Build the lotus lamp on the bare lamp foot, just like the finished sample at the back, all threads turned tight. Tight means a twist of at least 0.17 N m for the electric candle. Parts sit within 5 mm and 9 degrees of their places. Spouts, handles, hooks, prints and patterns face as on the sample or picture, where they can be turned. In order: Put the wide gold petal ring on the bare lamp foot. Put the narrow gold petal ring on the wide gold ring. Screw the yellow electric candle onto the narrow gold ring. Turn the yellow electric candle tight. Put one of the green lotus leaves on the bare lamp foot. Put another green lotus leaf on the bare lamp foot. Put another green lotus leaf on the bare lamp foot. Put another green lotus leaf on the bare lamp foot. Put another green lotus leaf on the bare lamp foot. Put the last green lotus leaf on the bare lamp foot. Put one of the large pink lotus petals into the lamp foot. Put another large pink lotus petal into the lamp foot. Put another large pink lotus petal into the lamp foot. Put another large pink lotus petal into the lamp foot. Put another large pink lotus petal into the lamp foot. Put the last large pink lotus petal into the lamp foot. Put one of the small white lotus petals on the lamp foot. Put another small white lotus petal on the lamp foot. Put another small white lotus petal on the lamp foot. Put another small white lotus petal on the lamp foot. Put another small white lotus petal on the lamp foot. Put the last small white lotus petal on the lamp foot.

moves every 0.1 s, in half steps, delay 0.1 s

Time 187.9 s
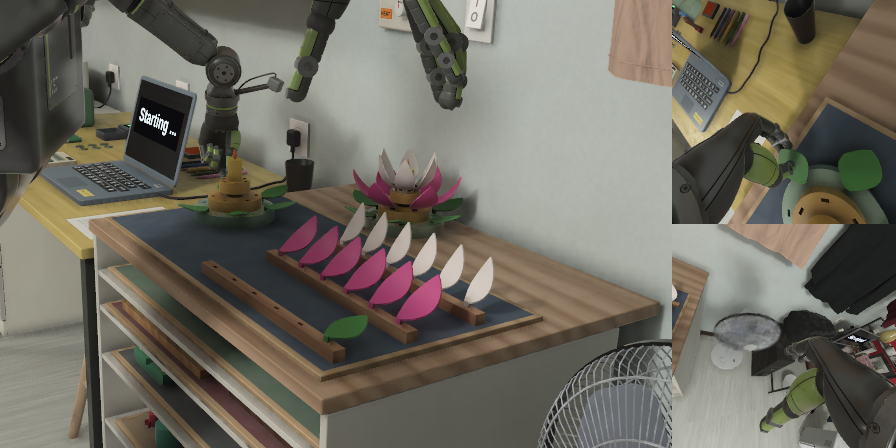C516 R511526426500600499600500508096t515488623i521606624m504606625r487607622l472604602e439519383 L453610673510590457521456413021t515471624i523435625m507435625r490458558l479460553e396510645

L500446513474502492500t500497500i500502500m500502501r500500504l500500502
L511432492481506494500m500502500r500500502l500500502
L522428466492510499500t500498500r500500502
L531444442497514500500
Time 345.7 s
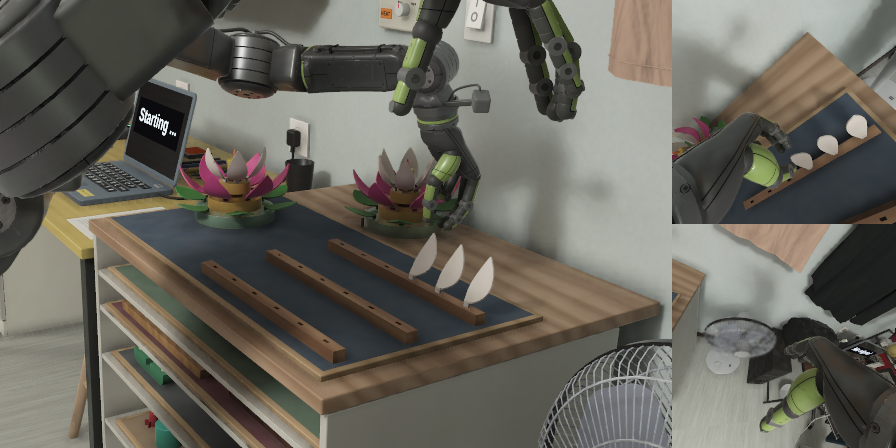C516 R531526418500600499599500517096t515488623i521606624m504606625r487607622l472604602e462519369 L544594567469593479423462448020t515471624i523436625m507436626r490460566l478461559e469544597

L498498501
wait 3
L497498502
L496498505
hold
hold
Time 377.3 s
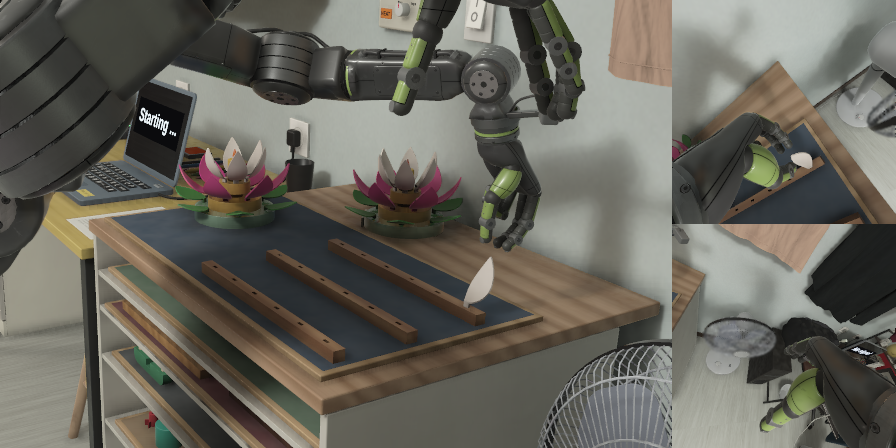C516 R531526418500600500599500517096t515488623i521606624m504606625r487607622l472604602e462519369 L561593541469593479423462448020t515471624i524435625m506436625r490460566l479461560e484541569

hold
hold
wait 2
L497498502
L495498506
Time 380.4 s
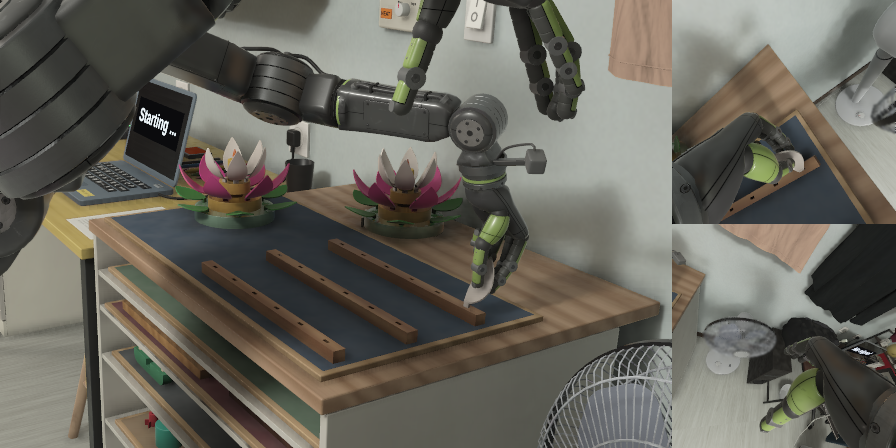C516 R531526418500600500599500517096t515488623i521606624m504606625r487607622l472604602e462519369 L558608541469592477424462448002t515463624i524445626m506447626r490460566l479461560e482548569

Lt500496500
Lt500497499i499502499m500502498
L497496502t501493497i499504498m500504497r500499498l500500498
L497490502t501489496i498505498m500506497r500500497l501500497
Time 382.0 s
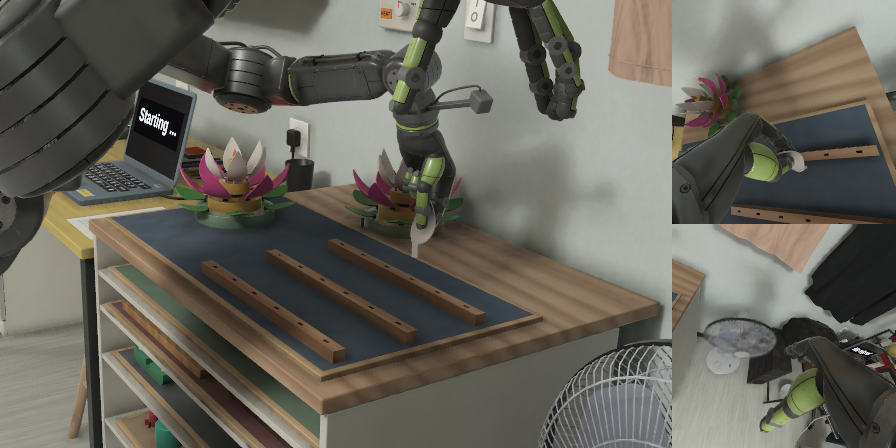C516 R531526418500600500599500517096t515488623i521606624m504606625r487607622l472604602e462519369 L536592563486595472453468418000t515461624i524449625m507449625r490459557l478459552e468549596

L409472586501450502500m499506497r500498499l500500499e434460579
L408472587501450502500e432436579
L406472588501450502500e424432572
L406472585500450503500e420450557
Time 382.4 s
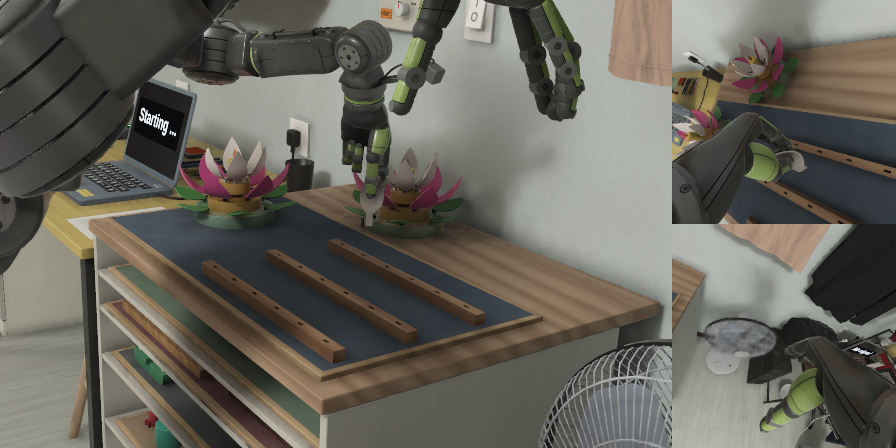C516 R531526418500600500599500517096t515488623i521606624m504606625r487607622l472604602e462519369 L517587582498595469487469406000t515461624i524449625m507450625r490457556l478458551e452542613

L408472584500450503500
L408472584501450502500
L408472584501450502500
L410472583501450502500
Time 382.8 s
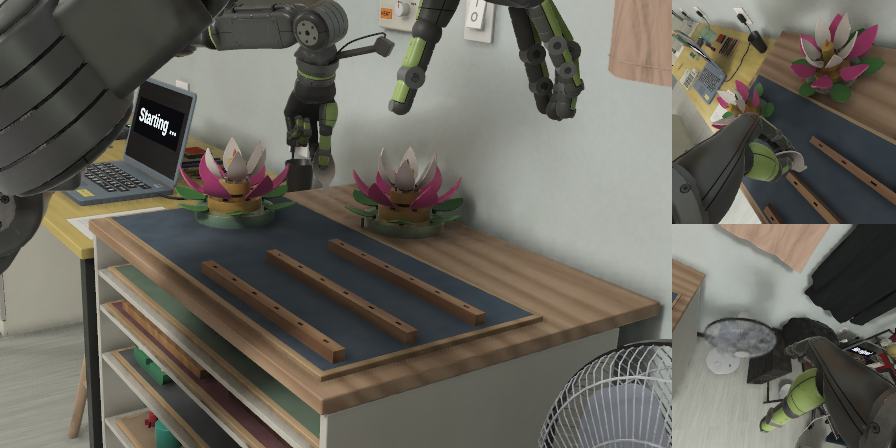C516 R531526418500600500599500517096t515488623i521606624m504606625r487607622l472604602e462519369 L497581601509595471523470408000t515461624i524449625m507450625r490457556l478458551e433533624

L410472583501450502500
L410472583501450504500
L411470582501450504500
L411472582501450502500
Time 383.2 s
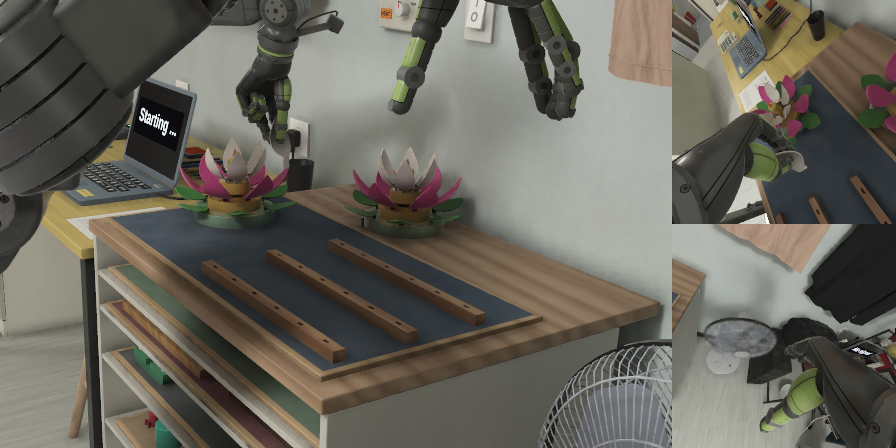C516 R531526418500600499599500517096t515488623i521606624m504606625r487607622l472604602e462519369 L478575620517596477557471423000t515461624i524449625m507450625r490457556l478458551e412525628

L413472580501452502500
L416472575501454502500
L426480568501458502500
L434490559501464502500
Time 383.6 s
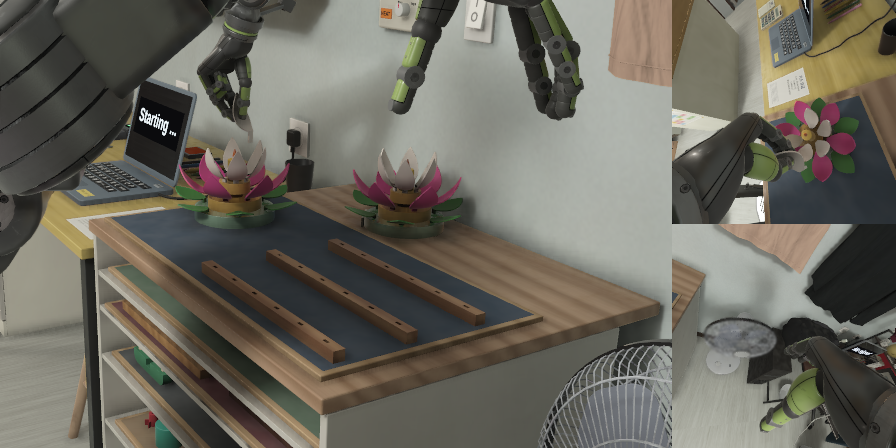C516 R531526419500600499599500517096t515488623i521606624m504606625r487607622l472604602e463519369 L459569638524596485581472449000t515461624i524449625m507450625r490457556l478458551e394515627

L446510548501470502500
L459530538501476502500
L469550528500482503500
L477562520501486502500
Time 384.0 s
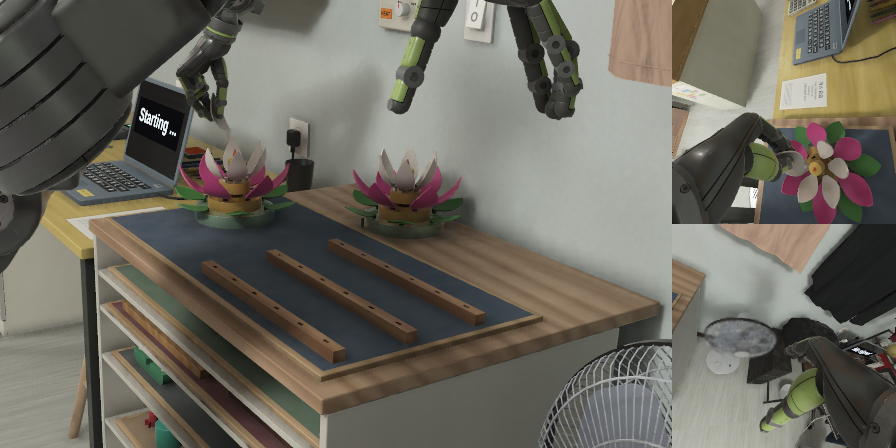C516 R531526419500600499599500517096t515488623i521606624m504606625r487607622l472604602e463519369 L448574648526596491591473468000t515461624i524449625m507450625r490457556l478458551e387510625

L487556510
L495544504500498500500
L499528498
L499514498t501489496i499503499
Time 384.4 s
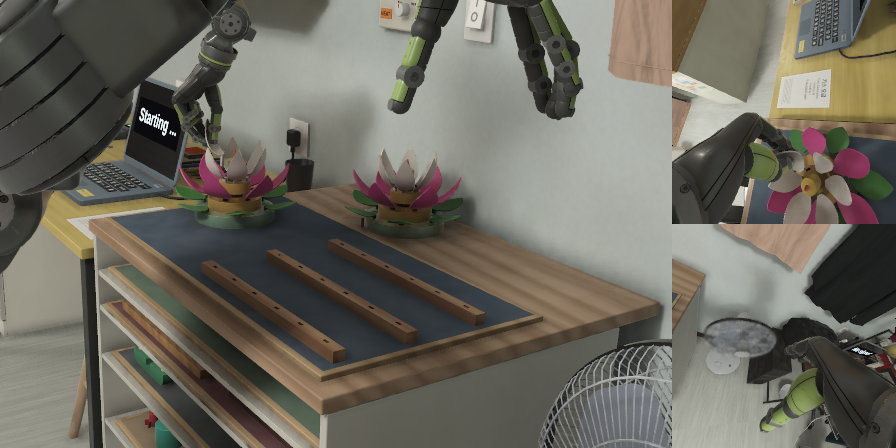C516 R531526419500600499599500517096t515488623i521606624m504606625r487607622l472604602e463519369 L446585651526596492592473472000t515461624i524449625m507450625r490457556l478458551e388511625

L499504498
hold
hold
hold
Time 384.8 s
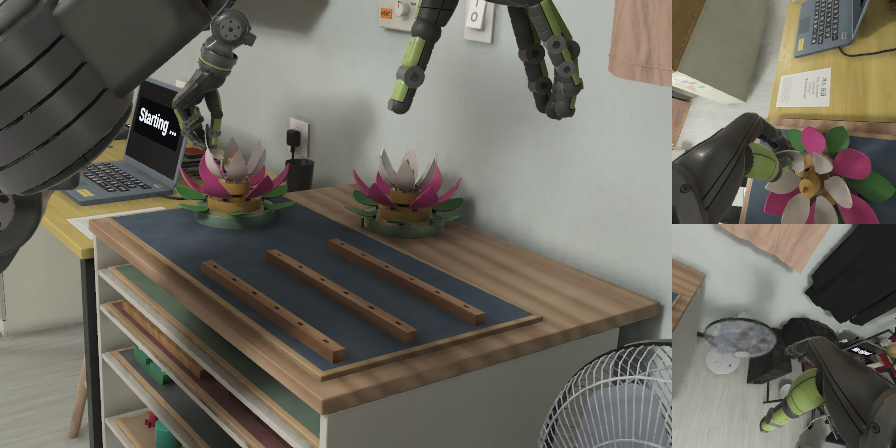C516 R531526419500600499599500517096t515488623i521606624m504606625r487607622l472604602e463519369 L446587651525596492592473472000t516461624i524448626m507450625r490457556l478458551e388511625

hold
L502496496
hold
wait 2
L499504496501502502500
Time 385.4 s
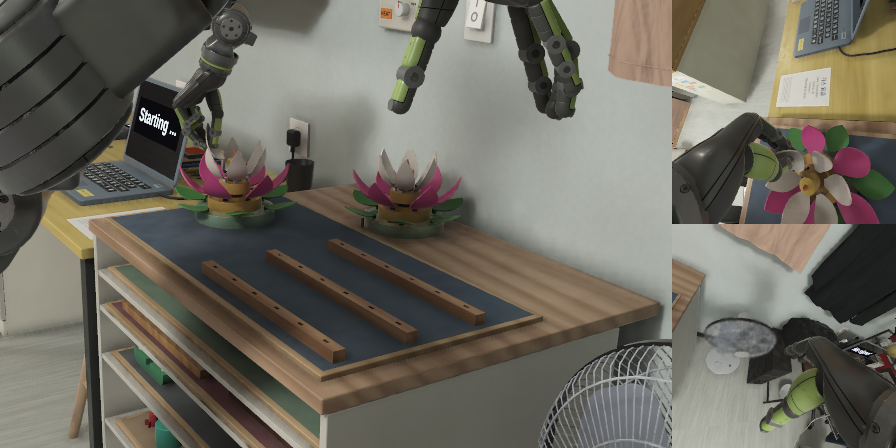C516 R531526419500600499599500517096t515488623i521606624m504606625r487607622l472604602e463519369 L446586650526596492592473472000t516461624i524448626m507450625r490457556l478458551e388511625

L501508494503504500500
L501506494503506500500
L499504496
L499502498501502502500
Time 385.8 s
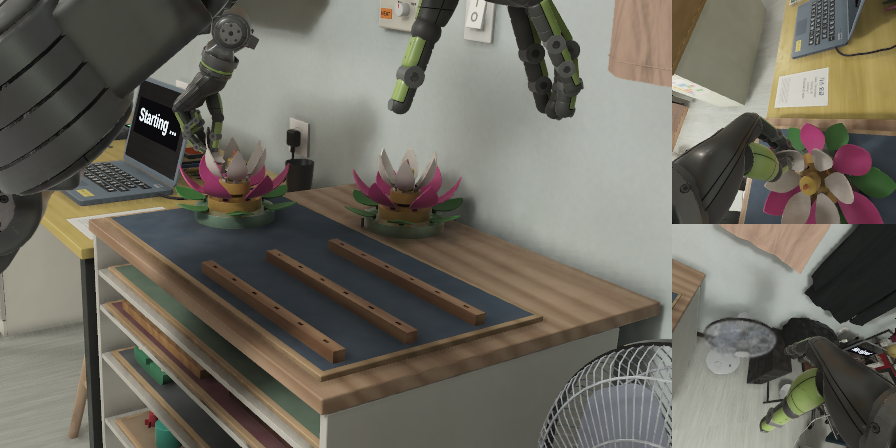C516 R531526419500600499599500517096t515488623i521606624m504606625r487607622l472604602e463519369 L447588649525597493591474469000t516461624i524448626m507450625r490457556l478458551e389511625

hold
hold
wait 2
L500504500
L501508502
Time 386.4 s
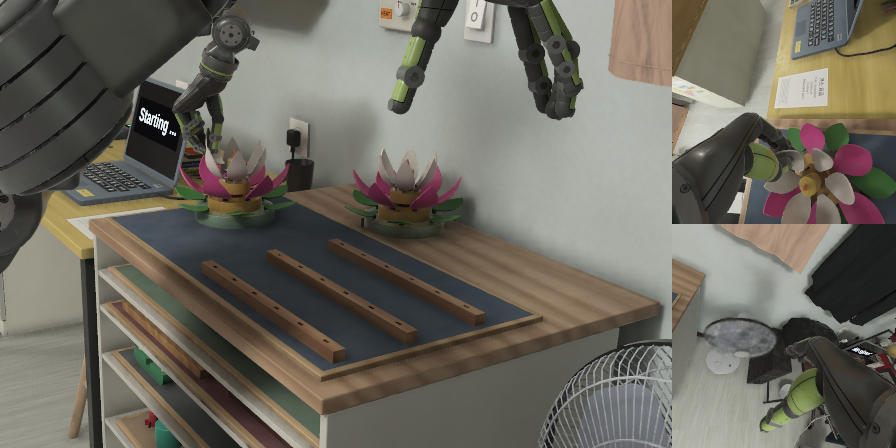C516 R531526419500600499599500517096t515488623i521606624m504606625r487607622l472604602e463519369 L447589649524597493591475468000t516461624i524448626m507450625r490457556l478458551e389511625

L500508500
L498506497
L498506497501500502500
L499506496502500503500
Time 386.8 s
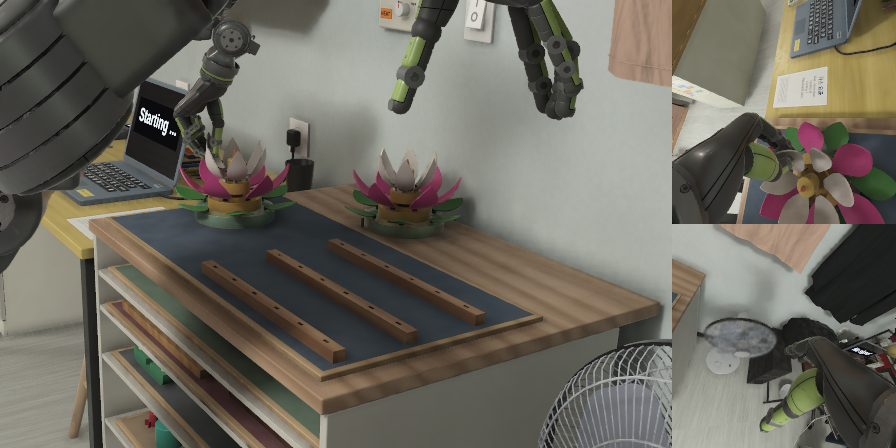C516 R531526419500600499599500517096t515488623i521606624m504606625r487607622l472604602e463519369 L447591649524597493592476468000t516461624i524448626m507450625r490457556l478458551e390512626

L500504497503498508500
L502504499502498513500
hold
L503502500501500504500
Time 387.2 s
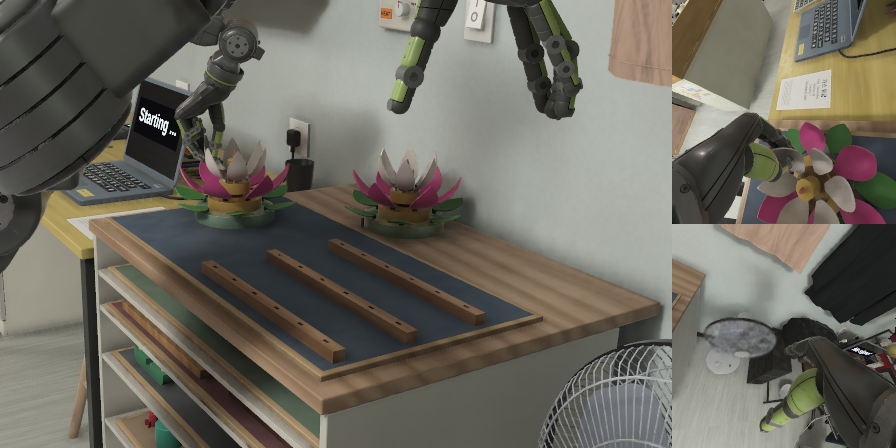C516 R531526418500600499599500517096t515488623i521606624m504606625r487607622l472604602e463519369 L447592649517598495593482469000t516460624i524448626m507449626r490457556l478458551e393514626

L502500499501500502500
hold
hold
hold
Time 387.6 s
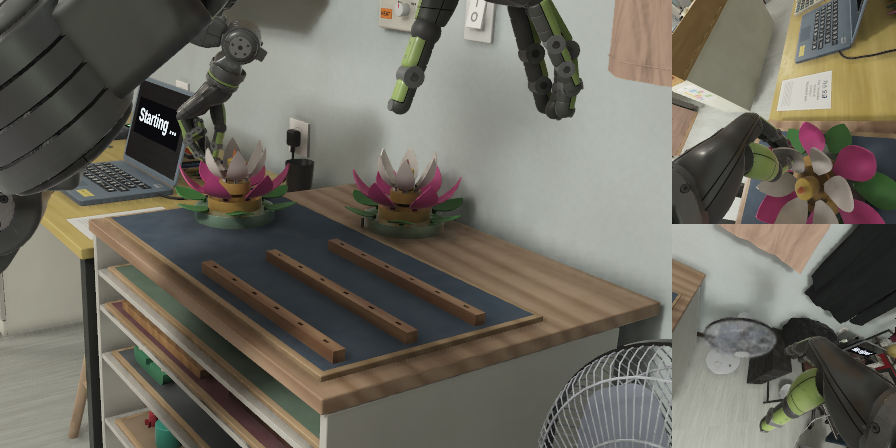C516 R531526419500600499599500517096t515488623i521606624m504606625r487607622l472604602e463519369 L447592649516599495593483468000t516460624i524448626m507449626r490457556l478458551e393515627

L506500498506496518500t502481492i497510496m498511494r500501501l501500501
L512502499511494534500t504469484i495516492m498517489
L512504499507494530500t505464479i495519490m499519487
L507504500504494519500i493518491
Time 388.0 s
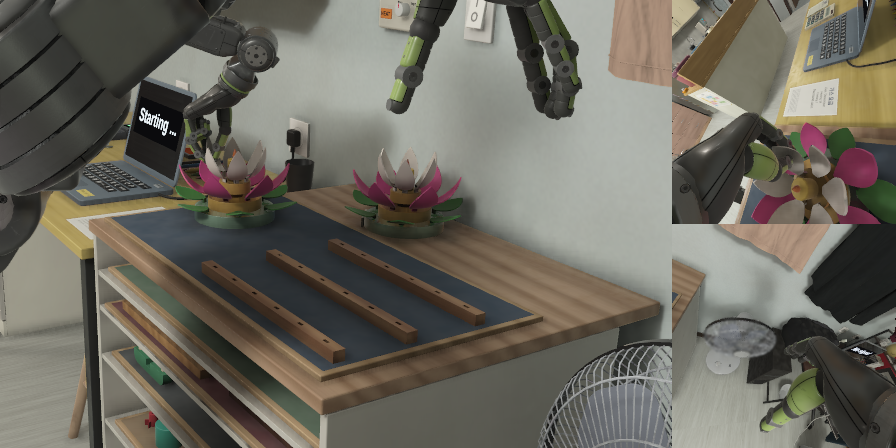C516 R531526418500600499599500517096t515488623i521606624m504606625r487607622l472604602e463519369 L448592649499600500596501472000t516459623i527450625m505449625r490458557l478458552e402521628

L503506500502494513500i493515493m499520487r500499499
L500508500503494510500i494518491m499521486l500500499
L500510500502494506500t506467481i495520490
L498512501501494502500
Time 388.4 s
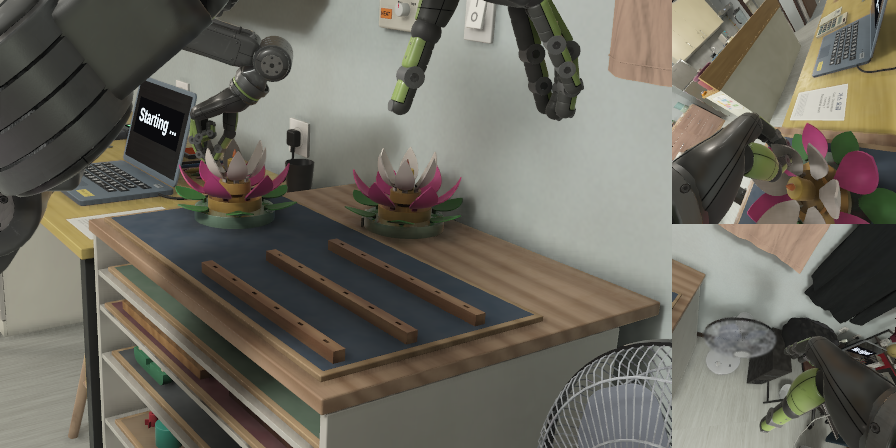C516 R531526418500600500599500517096t515488623i521606624m504606625r487607622l472604602e463519369 L448593649492600502597508475000t515458622i523448626m506449626r490457556l478458551e406524628

L500516503
L500516503
L498514501
L498514501
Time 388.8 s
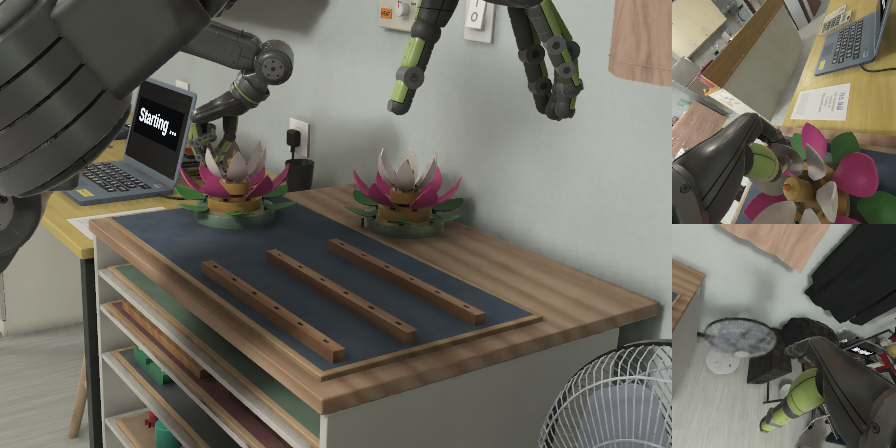C516 R531526418500600500599500517096t515488623i521606624m504606625r487607622l472604602e463519369 L448594649492600502597508478000t515458622i524448626m506448626r490457556l478458551e407525628

hold
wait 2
L500510500t503483493i497510496m499512494
L500508500t500501500i500501500m500501500
L500504500t500502500i500498500m501498500
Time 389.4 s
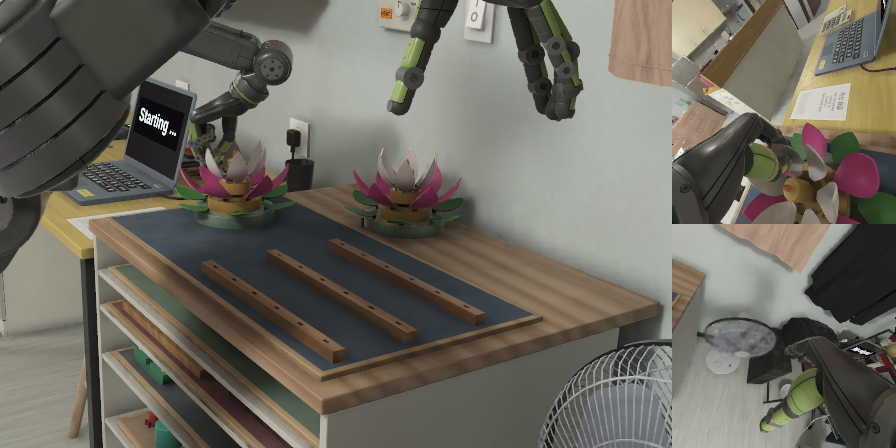C516 R531526418500600500599500517096t515488623i521606624m504606625r487607622l472604602e463519369 L448594649492600502597508478000t515458622i523448626m505448626r490457556l478458551e406525628

L499502498t500504500i500496500m501496500
L499498498t500511501i500489499m500488499r500501502l500501501
L497496500499500498500t500514502i501487499m501488499r500500504l501503503
L493488500497502490500t500509501i500492499m501493499r500501504l501502505
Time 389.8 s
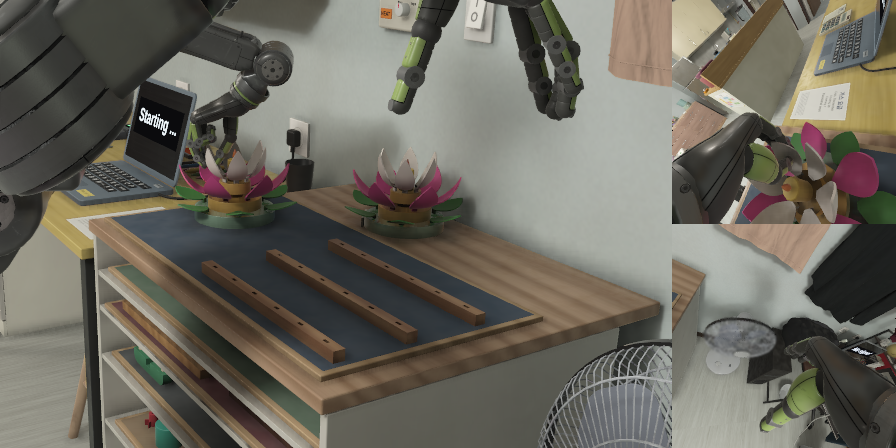C516 R531526419500600499599500517096t515488623i521606624m504606625r487607622l472604602e463519369 L448595649492600502597508477006t515463623i523442626m505442626r490457556l478459551e407525628

L490480503496506478500t500502501i500498500r500503504
L485472504493506468500m500501500r500503504l500500502
L484466505490506463500i500501500r500501505l500500502
L485454504490504463500i500501500e428450481
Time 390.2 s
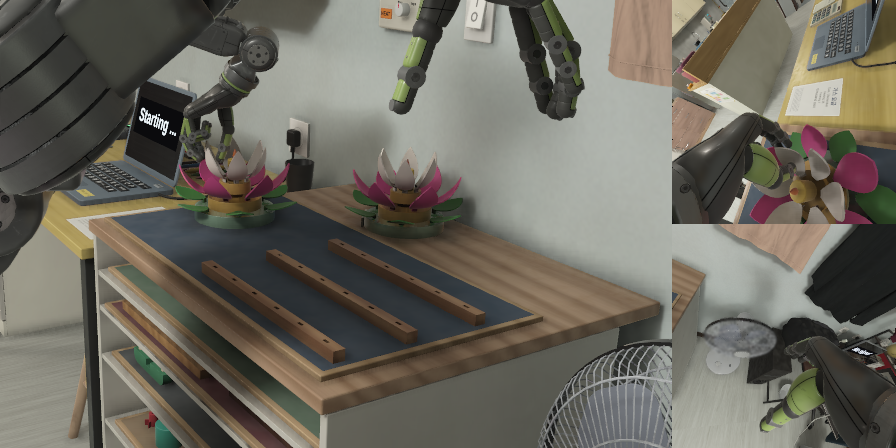C516 R531526419500600499599500517096t515488623i521606624m504606625r487607622l472604602e463519369 L447591650507600498596493474021t515471624i524435625m506435625r490460562l479461556e398518628

L490442503492502469500r500500502l500500502
L494436499494502482500r500500501
L499432498497500492500l500500502
L500432500
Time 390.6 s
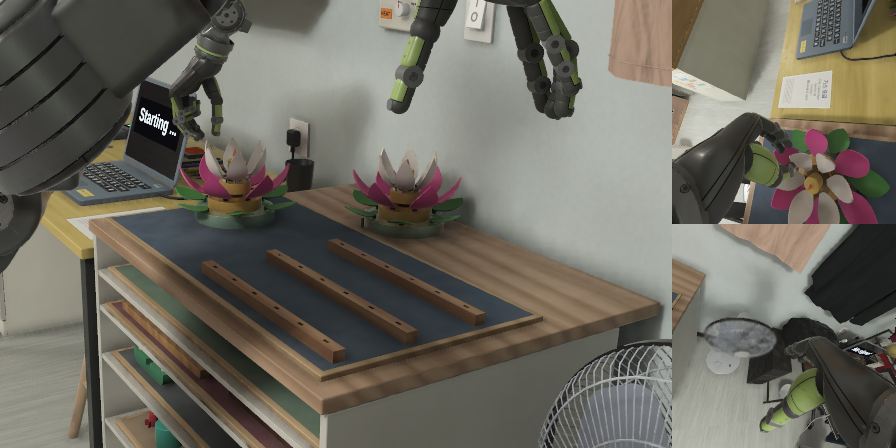C516 R531526419500600499599500517096t515488623i521606624m504606625r487607622l472604602e463519369 L445579650529595492592470473020t515470624i524436625m506435625r490460565l478461558e385509624

L500436500l501500501
L500454500
L499472498
hold
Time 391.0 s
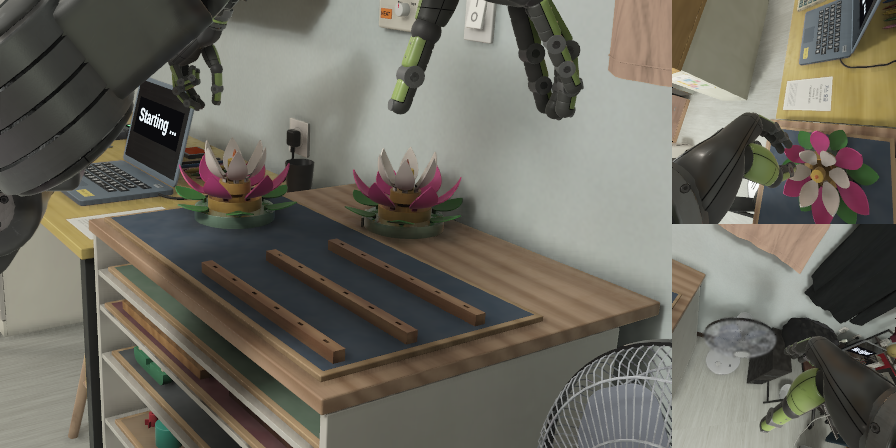C516 R531526419500600499599500517096t515488623i521606624m504606625r487607622l472604602e463519369 L446566651530595492591469474020t515470624i524436625m506435625r490460566l479461559e383508623

L500496500
L500498500
hold
hold
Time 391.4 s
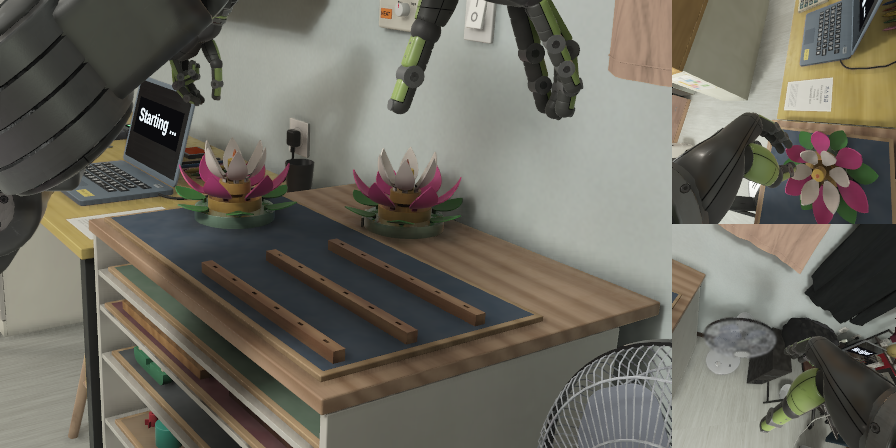C516 R531526419500600499599500517096t515488623i521606624m504606625r487607622l472604602e463519369 L445565651530595491591469474020t515470624i524436625m506435625r490460566l479461559e383508623

hold
hold
hold
hold
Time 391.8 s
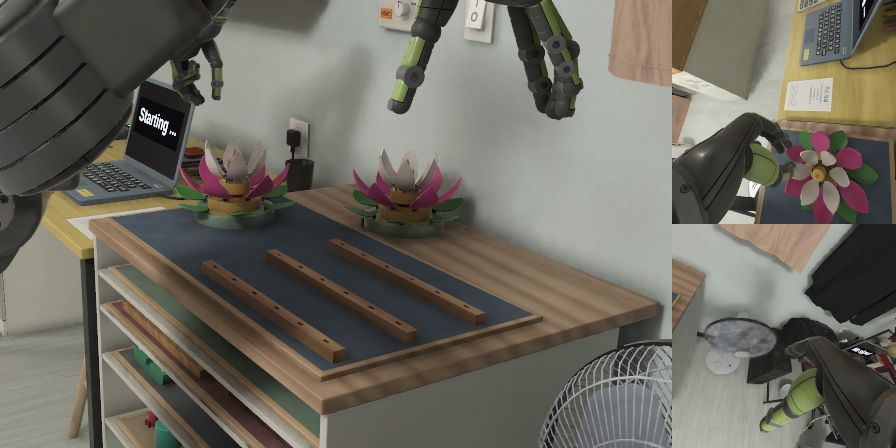C516 R531526419500600499599500517096t515488623i521606624m504606625r487607622l472604602e463519369 L445565651530595491591469474020t515470624i524436625m506435625r490460566l479461559e383508623

hold
hold
hold
hold
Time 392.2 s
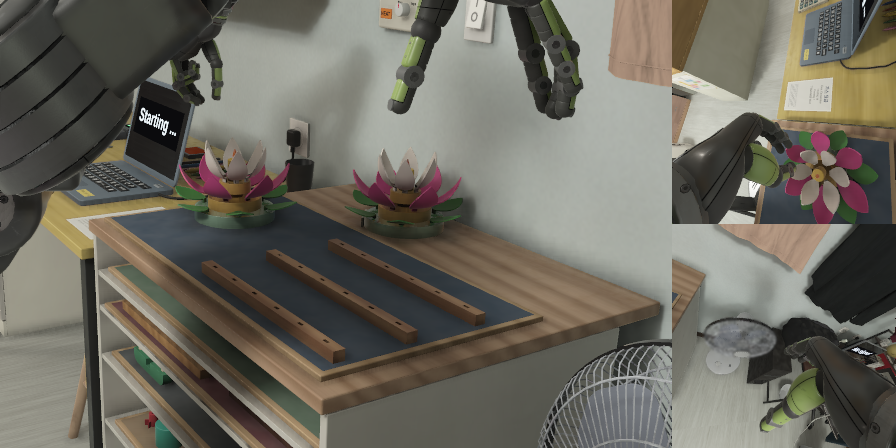C516 R531526419500600499599500517096t515488623i521606624m504606625r487607622l472604602e463519369 L445565651530595491591469474020t515470624i524436625m506435625r490460566l479461559e383508623

done
